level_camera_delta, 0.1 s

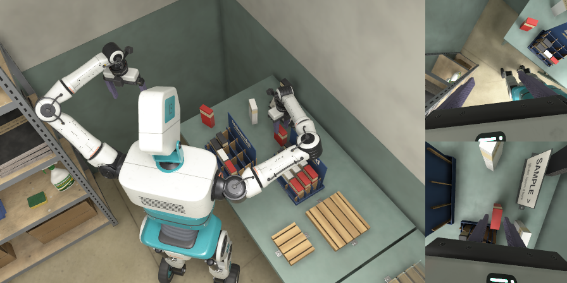R 189 1603 1066, 0 100 0, 86 0 52, 44. L -444 1304 1052, 0 100 0, 97 0 -26, 128. Base. Camera 1716, -7 84 53, 100 8 0

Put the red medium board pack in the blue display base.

R500515500500500500500 L500500500 B500500500
